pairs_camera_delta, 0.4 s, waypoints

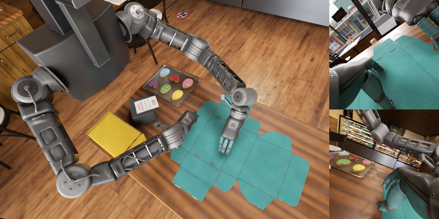R 102 57 918, 10 23 97, 63 -77 12, 40, tips 15 20 124, 21 74 125, 4 74 125, -12 75 122. L 279 133 867, 16 56 82, 49 -76 42, 96, tips 16 12 123, 21 -106 124, 5 -108 123, -13 -107 122. Base. Camera 839, -14 -56 -82

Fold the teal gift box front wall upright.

R: position x=-1 y=+3 z=+5 rotation rx=+0.0 ry=-0.1 rz=+0.0 grip=+1 thumb thumb_x=+0 thumb_y=+0 thumb_z=+0 index index_x=+0 index_y=+0 index_z=+0 middle middle_x=+0 middle_y=-1 middle_z=+0 ring ring_x=+0 ring_y=-1 ring_z=+0 | L: position x=-1 y=+4 z=+14 rotation rx=+2.6 ry=+0.2 rz=-0.6 thumb thumb_x=+0 thumb_y=+1 thumb_z=+0 index index_x=+0 index_y=+0 index_z=+0 middle middle_x=-2 middle_y=+3 middle_z=+4 | base forward=+0 left=+0 turn_left=+0.0
